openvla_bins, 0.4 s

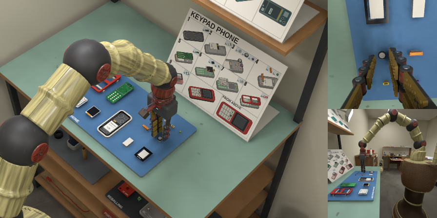R -9 80 1839, -3 65 76, -72 -54 43, 25. Camera 1502, 3 -65 -76

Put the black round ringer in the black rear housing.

128 132 133 128 128 128 49
